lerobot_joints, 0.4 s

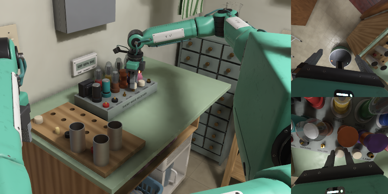R joints 90 84 -104 94 -91 75 16, 493 -600 986, 1 0 -100, -10 -100 0, 31. L joints 92 31 -80 91 -88 100 -120, 622 135 1165, 0 0 -100, 0 -100 0, 110. Torso joints 731. Base. Camera 310 555 1572, 9 -87 -49, -99 -14 6
{"right_j1.pos": 89.7, "right_j2.pos": 83.7, "right_j3.pos": -104.1, "right_j4.pos": 94.0, "right_j5.pos": -91.1, "right_j6.pos": 75.2, "right_j7.pos": 16.0, "right_grip.pos": 28, "left_j1.pos": 91.7, "left_j2.pos": 31.3, "left_j3.pos": -80.4, "left_j4.pos": 91.2, "left_j5.pos": -88.4, "left_j6.pos": 100.5, "left_j7.pos": -119.9, "left_grip.pos": 100, "t1.pos": 730.9, "forward.pos": 0.0, "left.pos": 0.0, "turn_left.pos": 0.0}

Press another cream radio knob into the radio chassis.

{"right_j1.pos": 89.4, "right_j2.pos": 83.5, "right_j3.pos": -104.2, "right_j4.pos": 94.0, "right_j5.pos": -91.2, "right_j6.pos": 74.7, "right_j7.pos": 16.1, "right_grip.pos": 0, "left_j1.pos": 91.7, "left_j2.pos": 31.3, "left_j3.pos": -80.4, "left_j4.pos": 91.2, "left_j5.pos": -88.4, "left_j6.pos": 100.5, "left_j7.pos": -119.9, "left_grip.pos": 100, "t1.pos": 730.9, "forward.pos": 0.0, "left.pos": 0.0, "turn_left.pos": 0.0}
